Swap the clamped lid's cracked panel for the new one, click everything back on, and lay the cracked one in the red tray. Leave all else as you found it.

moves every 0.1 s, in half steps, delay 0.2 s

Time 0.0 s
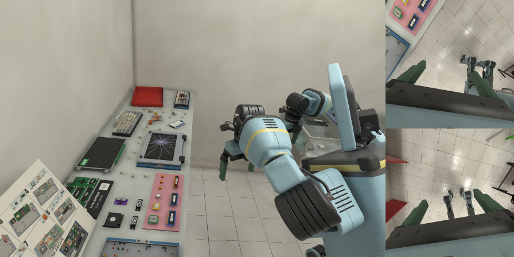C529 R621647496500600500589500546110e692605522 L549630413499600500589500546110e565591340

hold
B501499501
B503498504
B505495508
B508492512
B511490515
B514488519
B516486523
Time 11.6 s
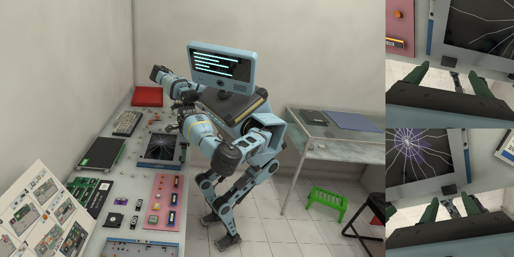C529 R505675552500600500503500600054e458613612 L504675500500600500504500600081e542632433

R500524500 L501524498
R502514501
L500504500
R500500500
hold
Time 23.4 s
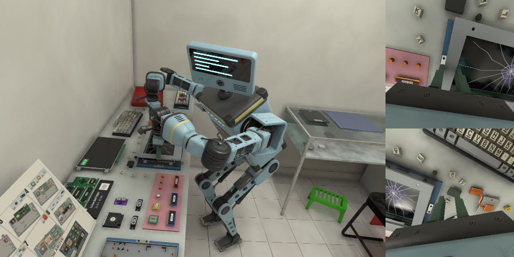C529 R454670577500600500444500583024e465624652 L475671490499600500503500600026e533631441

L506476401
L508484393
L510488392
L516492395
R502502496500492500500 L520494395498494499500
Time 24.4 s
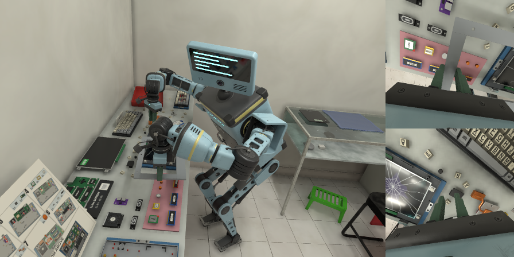C529 R455672575500600500431500572024e464625650 L482661439500600500493500600026e554627426

R508508481500462500500e493496480 L529496395500484500500
R509508480500462500500e492498485 L529498395498484499500
R509508480500464500500e492500482 L531498396498484499500
R508510481500464500500e492502485 L528496397498486499500
R508510481500464500500 L527496399499486502500
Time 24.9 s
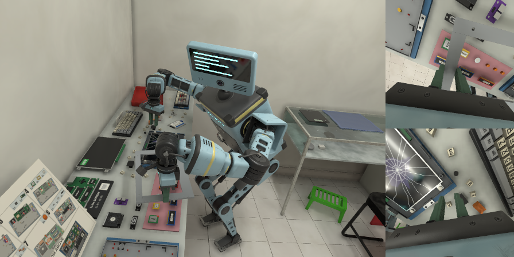C529 R457674569500600500409500541024e462625645 L491660408500600500477500597026e563628422

R509510482500464500500 L529500400500484500500
R508508481500464500500 L526498414498486499500
R507508483500466500500 L518498437498490499500
R504506488500476500500 L509498462
R503502495 L504498484
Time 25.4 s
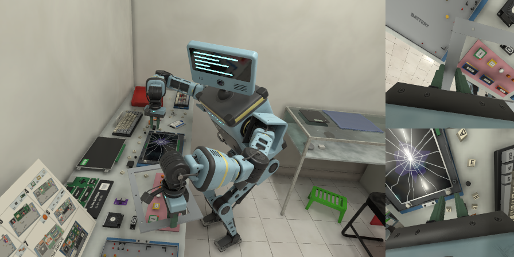C529 R459676564500600500401500512024e460626641 L497660385500600500466500594026e561626423

R501500498500498500500
hold
hold
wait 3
R501512503
R500526504
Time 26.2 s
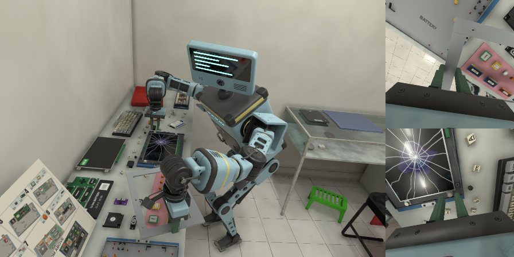C529 R460677563500600500400500504024e459627639 L498659382500600500464500593026e559625424

R500528504
R499522502
R500514500 L500500500
hold
hold
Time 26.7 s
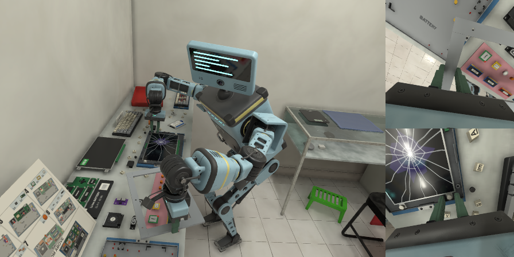C529 R459682564500600500400500504024e459629640 L498659382500600500464500593026e559625424

hold
hold
R500504500500500500476
hold
hold
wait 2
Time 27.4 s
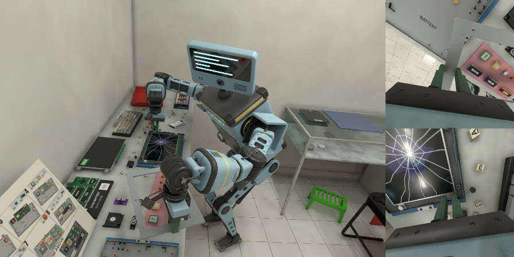C529 R459682564500600500400500504011e459629640 L498659382500600500464500593026e559625424

hold
R500492500e501492503
R500472500e502482501
R482456499e501478498
R449462498e500486496
R416484496e497496489
R396504494e493502483
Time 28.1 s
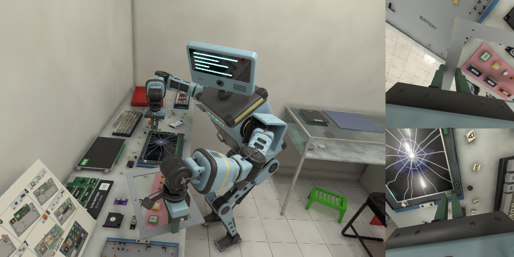C529 R458677564500600500400500504010e459626640 L498659382500600500464500593026e559626424

R412526496 Le503496499
R445546497499500502500
R475552500
R493544501
R500524500
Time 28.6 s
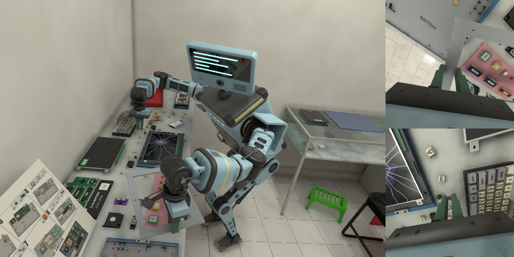C529 R437680563500600500400500504010e458628636 L498659381500600500464500593026e560625424

R502510501
R500504500 L500500500
hold
hold
hold
R500504500500500500513
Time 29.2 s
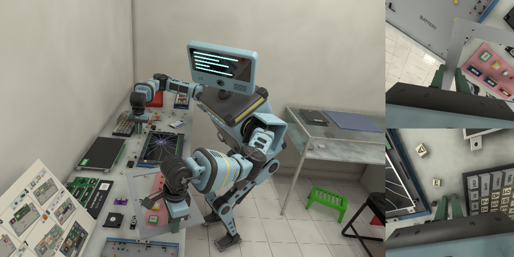C529 R436686563500600500400500504010e458631636 L498659382500600500464500593026e559625424

hold
hold
hold
R502494501
R502476501
R513462500
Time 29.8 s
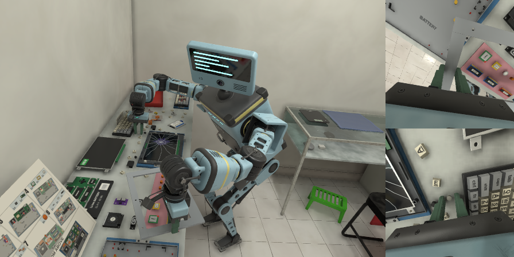C529 R436686563500600500400500504023e458631636 L498660382500600500464500593026e559625424

R538462500
R565474501
R586488501
R598498500e504490509
R600500499
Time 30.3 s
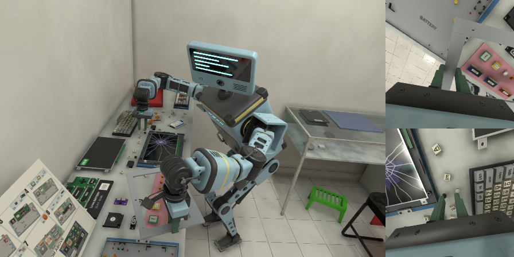C529 R444679563500600500400500504023e459628638 L498659382500600500464500593026e559625424

R600500499
R602500500
R599500501
R598500500e496482473
R584504500
